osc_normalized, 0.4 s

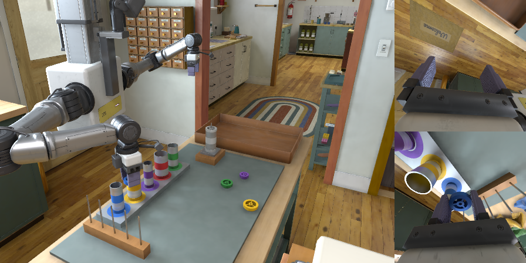R 345 -388 984, 1 0 -100, 73 -68 1, 42. L 345 517 1135, 0 0 -100, 0 -100 0, 94. Base. Camera 729 -1152 1513, -19 90 -40, 98 21 0

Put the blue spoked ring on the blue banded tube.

[-0.275, 0.004, -0.010, 0.000, 0.000, 0.000, 0.21, 0.000, 0.000, 0.000, 0.000, 0.000, 0.000, -1.00, 0.000, 0.000, 0.000]
